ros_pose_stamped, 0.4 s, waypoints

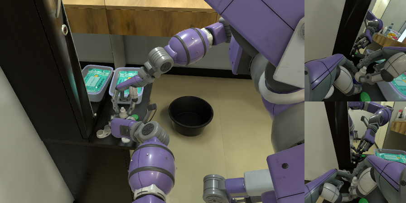R 505 -254 71, 9 54 -84, 99 -17 0, 25, tips 15 27 124, 24 67 125, 6 67 125, -10 40 66. L 507 -247 32, 15 -81 -57, -98 -18 0, 24, tips 15 -27 125, 25 -67 126, 6 -65 125, -10 -43 56. Camera 314 318 661, 11 -73 -68, -99 -13 -2
right_pose: {position: {x: 0.5048, y: -0.2538, z: 0.0707}, orientation: {x: -0.732, y: -0.619, z: -0.217, w: 0.186}}
right_gripper: {position: 0.0246}
right_thumb: {thumb_x: 0.0153, thumb_y: 0.0272, thumb_z: 0.1244}
right_index: {index_x: 0.0240, index_y: 0.0670, index_z: 0.1253}
right_middle: {middle_x: 0.0064, middle_y: 0.0667, middle_z: 0.1251}
right_ring: {ring_x: -0.0102, ring_y: 0.0402, ring_z: 0.0658}
left_pose: {position: {x: 0.5067, y: -0.2472, z: 0.0324}, orientation: {x: 0.682, y: -0.567, z: 0.356, w: 0.295}}
left_gripper: {position: 0.0244}
left_thumb: {thumb_x: 0.0153, thumb_y: -0.0267, thumb_z: 0.1248}
left_index: {index_x: 0.0249, index_y: -0.0672, index_z: 0.1257}
left_middle: {middle_x: 0.0056, middle_y: -0.0651, middle_z: 0.1255}
left_ring: {ring_x: -0.0100, ring_y: -0.0431, ring_z: 0.0559}

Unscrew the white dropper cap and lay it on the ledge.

right_pose: {position: {x: 0.5047, y: -0.2555, z: 0.0708}, orientation: {x: -0.888, y: -0.363, z: -0.265, w: 0.098}}
right_gripper: {position: 0.0229}
right_thumb: {thumb_x: 0.0152, thumb_y: 0.0292, thumb_z: 0.1244}
right_index: {index_x: 0.0240, index_y: 0.0650, index_z: 0.1253}
right_middle: {middle_x: 0.0064, middle_y: 0.0667, middle_z: 0.1252}
right_ring: {ring_x: -0.0102, ring_y: 0.0402, ring_z: 0.0659}
left_pose: {position: {x: 0.5066, y: -0.2471, z: 0.0326}, orientation: {x: 0.682, y: -0.567, z: 0.356, w: 0.295}}
left_gripper: {position: 0.0094}
left_thumb: {thumb_x: 0.0162, thumb_y: -0.0418, thumb_z: 0.1213}
left_index: {index_x: 0.0238, index_y: -0.0592, index_z: 0.1234}
left_middle: {middle_x: 0.0055, middle_y: -0.0584, middle_z: 0.1231}
left_ring: {ring_x: -0.0100, ring_y: -0.0432, ring_z: 0.0560}
